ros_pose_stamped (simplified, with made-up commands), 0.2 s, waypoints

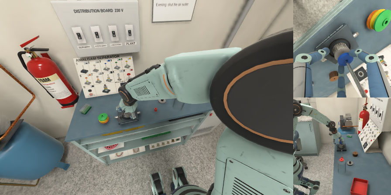R 440 238 83, 35 16 -92, 83 41 38, 53, tips 0 -45 147, 27 13 147, -26 12 147. Base. Head -11 46. Camera 60 194 573, 68 -14 -72, -20 -98 0
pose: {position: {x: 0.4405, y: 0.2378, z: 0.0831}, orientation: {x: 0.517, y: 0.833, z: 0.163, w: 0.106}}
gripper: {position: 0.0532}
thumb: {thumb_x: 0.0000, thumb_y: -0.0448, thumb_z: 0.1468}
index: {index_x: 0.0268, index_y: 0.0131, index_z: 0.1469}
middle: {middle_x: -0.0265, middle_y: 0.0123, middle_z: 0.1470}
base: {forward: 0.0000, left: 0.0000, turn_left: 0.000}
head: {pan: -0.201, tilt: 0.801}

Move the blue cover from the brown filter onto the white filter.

pose: {position: {x: 0.4407, y: 0.2374, z: 0.0693}, orientation: {x: 0.517, y: 0.833, z: 0.164, w: 0.107}}
gripper: {position: 0.0386}
thumb: {thumb_x: 0.0000, thumb_y: -0.0446, thumb_z: 0.1468}
index: {index_x: 0.0103, index_y: 0.0108, index_z: 0.1421}
middle: {middle_x: -0.0092, middle_y: 0.0093, middle_z: 0.1413}
head: {pan: -0.203, tilt: 0.800}
